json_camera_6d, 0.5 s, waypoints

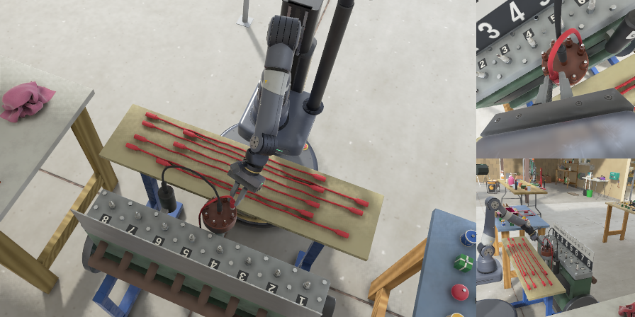R -13 137 1432, -41 82 40, -80 -53 27, 16. Base. Camera 1419, 4 -50 -87
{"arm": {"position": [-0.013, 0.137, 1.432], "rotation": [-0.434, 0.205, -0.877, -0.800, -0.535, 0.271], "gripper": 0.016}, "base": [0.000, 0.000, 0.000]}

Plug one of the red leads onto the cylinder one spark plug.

{"arm": {"position": [-0.013, 0.137, 1.431], "rotation": [-0.431, 0.204, -0.879, -0.800, -0.536, 0.268], "gripper": 0.000}, "base": [0.000, 0.000, 0.000]}
